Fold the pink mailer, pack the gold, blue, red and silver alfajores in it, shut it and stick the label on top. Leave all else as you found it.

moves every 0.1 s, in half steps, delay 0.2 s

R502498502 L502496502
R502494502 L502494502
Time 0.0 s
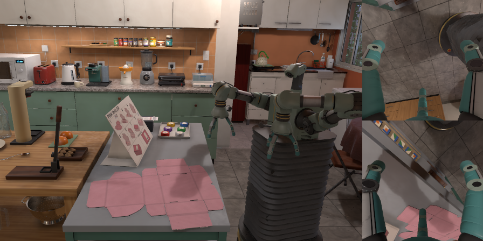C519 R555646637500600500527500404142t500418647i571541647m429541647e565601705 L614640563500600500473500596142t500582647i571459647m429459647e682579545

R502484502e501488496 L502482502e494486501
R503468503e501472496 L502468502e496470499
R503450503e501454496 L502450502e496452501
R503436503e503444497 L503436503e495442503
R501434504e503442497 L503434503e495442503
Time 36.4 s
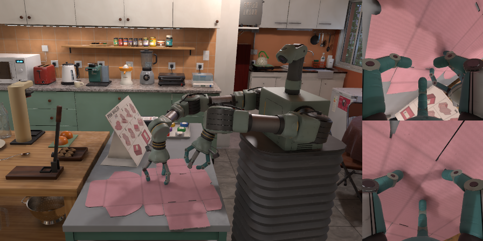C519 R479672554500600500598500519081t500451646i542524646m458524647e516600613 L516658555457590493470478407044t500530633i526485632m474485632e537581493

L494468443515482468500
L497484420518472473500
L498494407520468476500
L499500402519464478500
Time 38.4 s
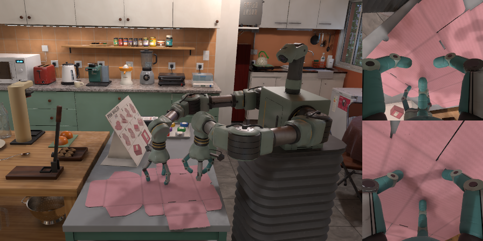C519 R479672554500600501598500519081t500451646i542524647m458525646e516600612 L521654529493599507500507400044t500530633i526485632m474485632e549588459

L530518607484538515500
L533528593487534512500
Ri501505500 L535538575490526510500
L539554547
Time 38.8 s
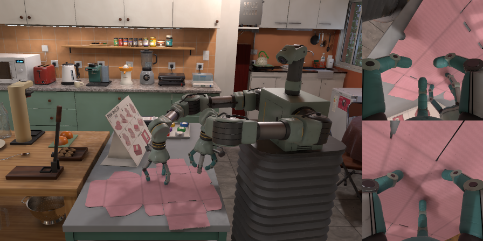C519 R479672554500600501598500519081t500451646i542524647m458524646e515600612 L525657547485599499478496403044t500530633i526485632m474485632e540586479

Ri502505500 L539566527497508503500
Ri502505501 L531566509
L518558502
L504544499
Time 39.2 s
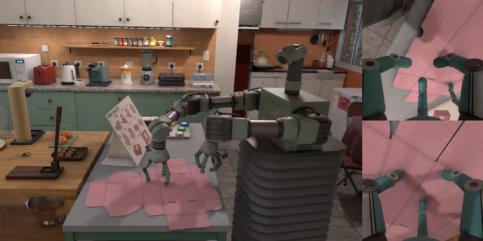C519 R479672554500600500598500519081t500451646i542524646m457524646e516600613 L531666557481598496467490406044t500530633i526485632m474485632e536590492

L496532499
L494518499
L492508498
Ri502505502m498503502 L490502498
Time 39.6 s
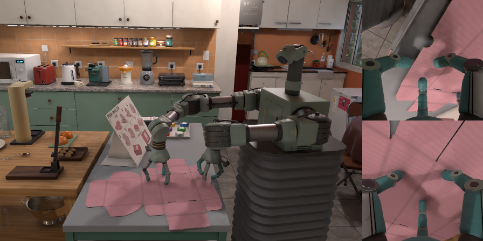C519 R479672554500600500598500519081t500451646i542524646m458524646e516600613 L533674558481598496466490406044t500530633i526485632m474485632e536597493

L488500497500500502500
Ri503505502 L492496498497500514500
L494492499496500526500
Ri503505501 L500490500494500538500
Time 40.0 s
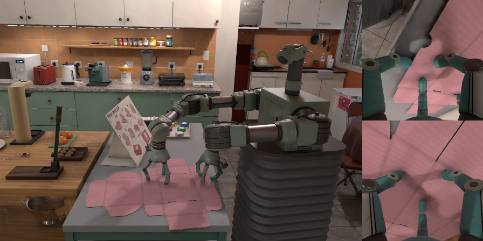C519 R479672554500600500598500519081t500451646i542524647m458524647e516600613 L531676557481598497466490406044t500530633i526485632m474485632e536597493

Rm497503501 L500488500493500540500
L500486500496500530500i498501501
L496484499i497501501
L492478498
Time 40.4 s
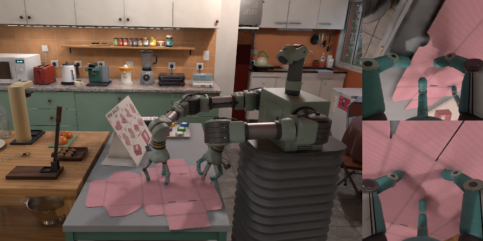C519 R479672554500600500598500519081t500451646i542524647m458524647e516600613 L531674557465593494468482407045t500530633i528484632m474485632e535594498

Rm497503500 L489470496i495502499
L482462496
L475456494i493503498e503464484
L464456494i492505497e504462482
